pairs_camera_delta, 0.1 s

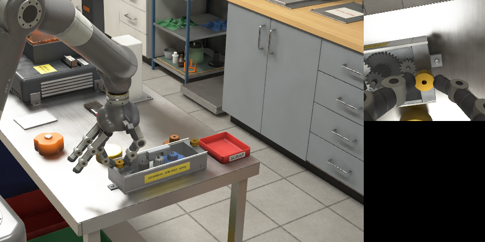R -171 105 1660, -2 90 44, -93 14 -34, 22, tips 0 -24 176, 30 122 159, 0 21 178, -30 123 158. Camera 919, 2 -90 -44

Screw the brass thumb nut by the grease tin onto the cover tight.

position x=+0 y=+0 z=+0 rotation rx=-0.4 ry=+15.1 rz=+7.5 grip=-16 thumb thumb_x=+0 thumb_y=+8 thumb_z=-3 index index_x=+0 index_y=-7 index_z=+6 middle middle_x=+0 middle_y=-13 middle_z=-5 ring ring_x=+0 ring_y=-8 ring_z=+6
